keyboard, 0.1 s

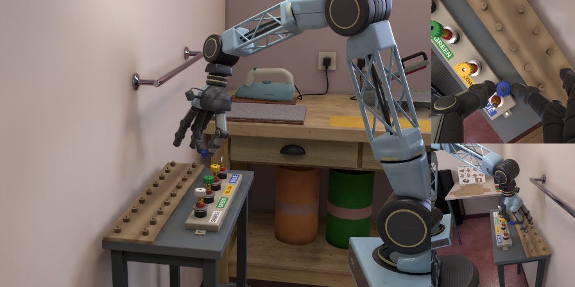R -28 495 1637, -16 96 -21, -64 6 77, 23, tips 0 -24 175, 30 96 176, 0 22 177, -30 94 177. Camera 607, 0 28 96, 100 0 0

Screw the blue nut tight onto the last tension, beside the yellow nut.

> d9 r1 w3 k1 q6 j1 x15
